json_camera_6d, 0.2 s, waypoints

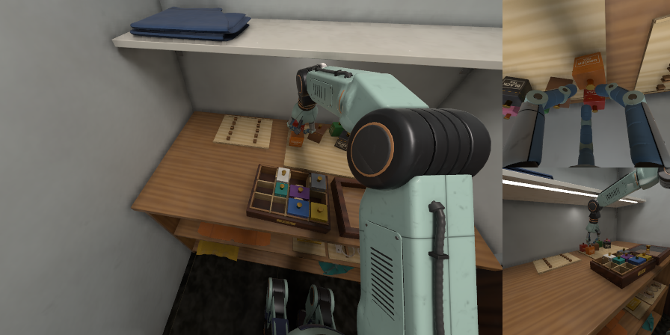R 213 -171 715, 16 31 94, -60 -72 34, 33, tips 0 -25 147, 21 13 147, -21 12 147. Base. Camera 560, 0 -62 -78
{"arm": {"position": [0.213, -0.171, 0.715], "rotation": [-0.783, 0.618, -0.073, -0.602, -0.723, 0.339], "gripper": 0.033, "thumb": [0.000, -0.025, 0.147], "index": [0.021, 0.013, 0.147], "middle": [-0.021, 0.012, 0.147]}, "base": [0.000, 0.000, 0.000]}

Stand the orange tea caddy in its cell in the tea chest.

{"arm": {"position": [0.213, -0.177, 0.720], "rotation": [-0.783, 0.619, -0.063, -0.602, -0.729, 0.327], "gripper": 0.033, "thumb": [0.000, -0.025, 0.147], "index": [0.021, 0.013, 0.147], "middle": [-0.022, 0.012, 0.147]}, "base": [0.000, 0.000, 0.000]}
